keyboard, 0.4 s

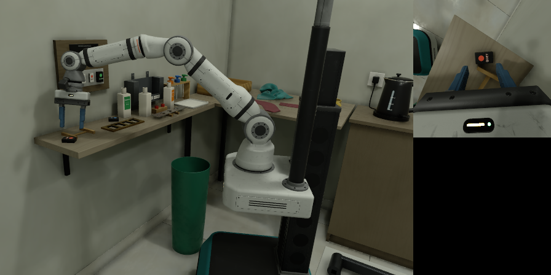R -468 371 1124, -4 98 -19, -99 -6 -10, 56. Base. Camera 1231, 2 33 94, 100 -6 0

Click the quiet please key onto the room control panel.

> a3 f15 s12 k3 e1 l3
